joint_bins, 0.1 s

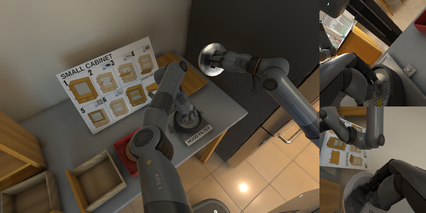R joints 8 36 -8 121 51 -38 -55, 637 -201 237, 84 3 -55, 24 87 42, 7, tips 17 35 123, 25 59 125, 6 58 125, -13 57 121. L joints 68 10 -56 43 105 -102 -128, 535 -31 53, -8 -26 -96, 97 21 -14, 6, tips 17 -35 123, 24 -57 125, 6 -58 125, -13 -54 120. Torso joints 670. Base. Camera 194 233 745, 53 -21 -82, -38 -92 -1

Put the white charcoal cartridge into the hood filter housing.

128 128 128 128 128 128 128 0 128 128 128 128 128 128 128 128 128 128 128 128 128 127 128 127 127 128 127 0 128 128 128 128 128 128 128 128 128 128 128 128 128 128 128 128
